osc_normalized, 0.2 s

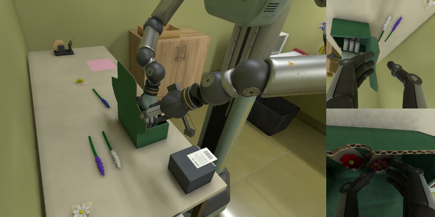R 446 21 42, 29 18 -94, -15 98 14, 27, tips 0 -24 145, 23 25 147, 0 21 146, -23 21 146. L 494 167 227, 36 -64 -68, 93 26 25, 30, tips 0 25 145, 23 -23 146, 0 -23 146, -23 -23 146. Base. Camera 733 581 602, -46 -67 -59, -86 50 10

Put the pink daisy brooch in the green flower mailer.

[0.000, 0.000, 0.000, 0.000, 0.000, 0.000, 0.54, 0.000, -0.020, 0.006, 0.000, 0.027, 0.001, 0.000, 0.009, 0.000, 0.000, 0.000, 0.000, 0.000, 0.000, 0.000, 0.000, 0.000, 0.000, 0.52, 0.000, 0.000, 0.000, 0.000, 0.000, 0.000, 0.000, 0.000, 0.000, 0.000, 0.000, 0.000, 0.000, 0.000, 0.000]
